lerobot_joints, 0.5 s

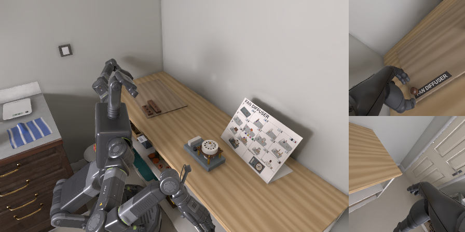R joints 119 112 -72 114 -109 97 -141, 298 -602 184, 0 0 -100, 70 -72 0, 96, tips 15 -12 123, 21 106 124, 4 106 125, -13 107 122, -28 104 102. L joints 126 107 -89 43 96 -79 -55, 196 830 55, 0 0 -100, -98 -21 0, 46, tips 15 -16 125, 23 -77 125, 6 -78 125, -10 -41 66, -21 -40 59. Torso joints 164. Base. Camera 90 -1040 1033, 22 78 -59, 96 -28 -1
{"right_j1.pos": 118.7, "right_j2.pos": 111.6, "right_j3.pos": -72.4, "right_j4.pos": 113.7, "right_j5.pos": -108.9, "right_j6.pos": 96.7, "right_j7.pos": -140.6, "right_grip.pos": 100, "right_thumb_x.pos": 15.0, "right_thumb_y.pos": -12.0, "right_thumb_z.pos": 123.1, "right_index_x.pos": 21.1, "right_index_y.pos": 105.7, "right_index_z.pos": 124.2, "right_middle_x.pos": 4.0, "right_middle_y.pos": 106.3, "right_middle_z.pos": 125.3, "right_ring_x.pos": -12.5, "right_ring_y.pos": 106.7, "right_ring_z.pos": 121.6, "right_little_x.pos": -28.1, "right_little_y.pos": 104.4, "right_little_z.pos": 102.2, "left_j1.pos": 125.8, "left_j2.pos": 107.4, "left_j3.pos": -88.9, "left_j4.pos": 42.8, "left_j5.pos": 96.5, "left_j6.pos": -79.5, "left_j7.pos": -54.8, "left_grip.pos": 48, "left_thumb_x.pos": 15.1, "left_thumb_y.pos": -16.1, "left_thumb_z.pos": 124.5, "left_index_x.pos": 23.5, "left_index_y.pos": -77.4, "left_index_z.pos": 125.5, "left_middle_x.pos": 5.9, "left_middle_y.pos": -77.6, "left_middle_z.pos": 124.9, "left_ring_x.pos": -10.2, "left_ring_y.pos": -40.5, "left_ring_z.pos": 65.7, "left_little_x.pos": -21.2, "left_little_y.pos": -39.6, "left_little_z.pos": 59.1, "t1.pos": 164.3, "forward.pos": 0.0, "left.pos": 0.0, "turn_left.pos": 0.0}

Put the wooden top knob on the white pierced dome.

{"right_j1.pos": 118.7, "right_j2.pos": 111.5, "right_j3.pos": -72.4, "right_j4.pos": 113.7, "right_j5.pos": -109.0, "right_j6.pos": 96.7, "right_j7.pos": -140.6, "right_grip.pos": 100, "right_thumb_x.pos": 14.9, "right_thumb_y.pos": -12.0, "right_thumb_z.pos": 123.1, "right_index_x.pos": 21.1, "right_index_y.pos": 105.6, "right_index_z.pos": 124.3, "right_middle_x.pos": 3.9, "right_middle_y.pos": 106.3, "right_middle_z.pos": 125.3, "right_ring_x.pos": -12.6, "right_ring_y.pos": 106.7, "right_ring_z.pos": 121.6, "right_little_x.pos": -28.2, "right_little_y.pos": 104.3, "right_little_z.pos": 102.2, "left_j1.pos": 125.8, "left_j2.pos": 107.5, "left_j3.pos": -89.1, "left_j4.pos": 43.5, "left_j5.pos": 96.5, "left_j6.pos": -79.2, "left_j7.pos": -54.2, "left_grip.pos": 48, "left_thumb_x.pos": 15.2, "left_thumb_y.pos": -15.6, "left_thumb_z.pos": 124.5, "left_index_x.pos": 23.5, "left_index_y.pos": -77.5, "left_index_z.pos": 125.5, "left_middle_x.pos": 5.9, "left_middle_y.pos": -77.6, "left_middle_z.pos": 124.9, "left_ring_x.pos": -10.2, "left_ring_y.pos": -40.4, "left_ring_z.pos": 65.5, "left_little_x.pos": -21.8, "left_little_y.pos": -39.6, "left_little_z.pos": 59.3, "t1.pos": 164.3, "forward.pos": 0.0, "left.pos": 0.0, "turn_left.pos": 0.0}
